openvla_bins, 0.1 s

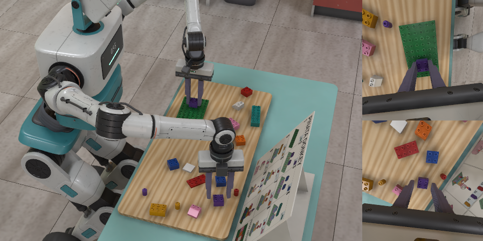R 115 223 1705, 0 75 66, 100 -3 3, 49. L 48 -72 2059, 0 75 66, -97 -16 18, 30. Base. Camera 1348, 0 -75 -66

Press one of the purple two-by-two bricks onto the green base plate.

128 128 128 128 128 128 97 128 129 129 128 128 128 41 128 128 128
